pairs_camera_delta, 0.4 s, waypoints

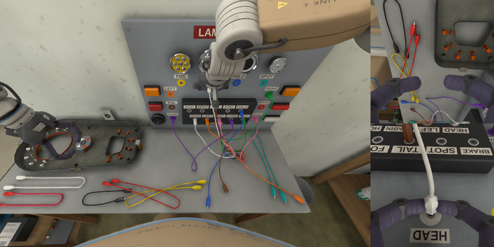R 87 -130 531, 1 2 100, -100 -2 1, 9, tips 0 -14 130, 0 11 130. L -349 76 454, 30 58 76, -12 -77 63, 26, tips 0 22 130, 0 -21 130. Base. Head 0 50. Camera 1469, 0 -63 -77

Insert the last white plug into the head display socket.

R: position x=+1 y=-11 z=+7 rotation rx=+0.5 ry=+0.2 rz=+0.3 grip=-9 thumb thumb_x=+0 thumb_y=+18 thumb_z=-13 index index_x=+0 index_y=-26 index_z=-19 | L: position x=+0 y=+0 z=+0 grip=-1 thumb thumb_x=+0 thumb_y=+0 thumb_z=+0 index index_x=+0 index_y=+0 index_z=+0
